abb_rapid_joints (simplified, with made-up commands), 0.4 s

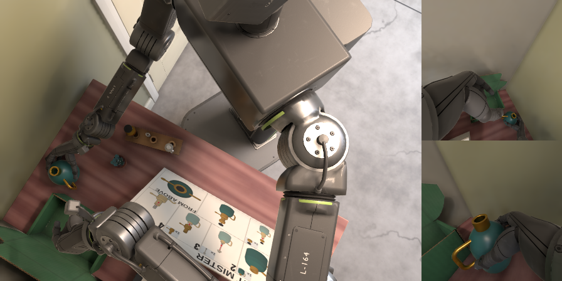R joints 13 8 -27 64 -50 -20 139, 598 -113 44, 61 58 -54, 69 -73 0, 68, tips 13 -2 105, 17 78 105, 3 79 105, -11 78 102, -24 76 92. L joints 91 52 -89 125 53 -59 129, 518 70 416, 16 -73 -67, -89 -40 22, 20, tips 13 -17 104, 13 -62 106, 5 -37 62, -8 -33 56, -18 -33 50. Torso joints 896. Base. Camera 259 193 1106, -9 -13 -99, -84 54 0
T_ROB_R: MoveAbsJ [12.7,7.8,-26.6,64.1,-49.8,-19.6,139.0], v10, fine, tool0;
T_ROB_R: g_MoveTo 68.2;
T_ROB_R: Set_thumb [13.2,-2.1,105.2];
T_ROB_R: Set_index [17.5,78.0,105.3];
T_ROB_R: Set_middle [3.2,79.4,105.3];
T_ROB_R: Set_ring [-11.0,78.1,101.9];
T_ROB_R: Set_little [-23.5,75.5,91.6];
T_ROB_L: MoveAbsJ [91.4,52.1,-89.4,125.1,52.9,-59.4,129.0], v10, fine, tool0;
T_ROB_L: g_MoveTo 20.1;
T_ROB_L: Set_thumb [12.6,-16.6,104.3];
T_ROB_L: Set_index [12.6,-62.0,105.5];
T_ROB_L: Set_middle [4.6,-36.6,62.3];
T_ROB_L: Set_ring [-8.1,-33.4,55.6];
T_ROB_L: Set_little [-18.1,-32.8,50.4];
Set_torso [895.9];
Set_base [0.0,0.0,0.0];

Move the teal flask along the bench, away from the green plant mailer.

T_ROB_R: MoveAbsJ [12.5,10.4,-29.2,68.8,-43.0,-22.9,135.1], v50, fine, tool0;
T_ROB_R: g_MoveTo 53.1;
T_ROB_R: Set_thumb [14.2,44.0,99.3];
T_ROB_R: Set_index [16.7,50.4,102.9];
T_ROB_R: Set_middle [3.4,62.8,103.3];
T_ROB_R: Set_ring [-10.2,68.9,102.0];
T_ROB_R: Set_little [-23.6,75.6,91.6];
T_ROB_L: MoveAbsJ [91.4,52.1,-89.4,125.2,52.8,-59.5,129.1], v10, fine, tool0;
T_ROB_L: g_MoveTo 20.3;
T_ROB_L: Set_thumb [12.7,-16.3,104.3];
T_ROB_L: Set_index [12.3,-62.2,105.5];
T_ROB_L: Set_middle [4.4,-36.6,62.4];
T_ROB_L: Set_ring [-8.1,-33.3,55.6];
T_ROB_L: Set_little [-18.0,-32.8,50.7];
Set_base [0.0,-0.1,0.0];
